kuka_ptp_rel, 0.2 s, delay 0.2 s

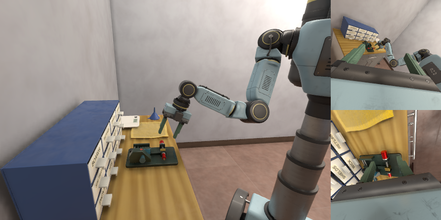R joints 28 -5 48 100 -20 -93 83, 423 -507 897, 29 -24 -93, -64 67 -38, 60. L joints 54 36 -30 87 -51 72 -34, 494 111 1247, -5 -100 -7, -92 2 39, 110. Torso joints 370. Camera 929 -132 1226, -75 -58 -33, -61 79 1

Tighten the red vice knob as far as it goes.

R: PTP_REL {A1 -0.76, A2 -1.04, A3 -0.52, A4 2.00, A5 0.05, A6 0.72, A7 -0.14}
L: PTP_REL {A1 -0.07, A2 0.09, A3 0.07, A4 0.12, A5 0.05, A6 -0.01, A7 0.01}
